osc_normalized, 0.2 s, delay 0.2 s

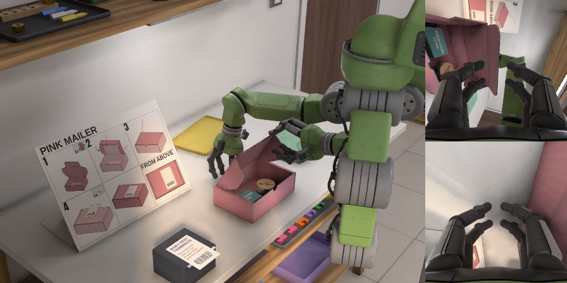R 624 -14 29, 10 14 -99, -99 0 -10, 14, tips 19 -15 147, 18 15 146, -18 15 147, -18 -15 146. L 414 4 237, 97 -1 -26, 26 0 97, 37, tips 18 26 146, 18 -27 146, -18 -27 146, -18 26 147. Base. Camera -324 1179 993, 56 -67 -48, -77 -64 0

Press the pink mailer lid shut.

[0.000, 0.000, 0.000, 0.000, 0.000, 0.000, 0.78, 0.000, 0.000, 0.000, 0.000, 0.000, 0.000, 0.000, 0.000, 0.000, 0.000, 0.000, 0.000, 0.161, -0.039, 0.040, 0.022, 0.156, -0.012, 0.41, 0.000, 0.000, 0.000, 0.000, 0.000, 0.000, 0.000, 0.000, 0.000, 0.000, 0.000, 0.000, 0.000, 0.000, 0.000]
